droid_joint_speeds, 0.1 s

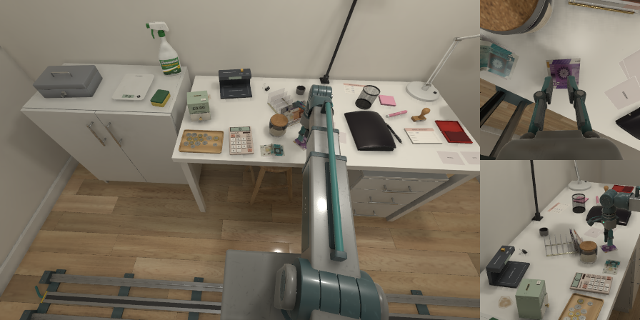R joints 8 89 86 86 0 -89 -46, 675 -84 48, 0 1 -100, 63 -78 -1, 26. Torso joints 537. Camera 26 174 776, 57 3 -82, 5 -100 0

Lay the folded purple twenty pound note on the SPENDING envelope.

[0.01, -0.01, 0.002, 0.002, 0.00, 0.01, -0.01, 0.73, 0.000]
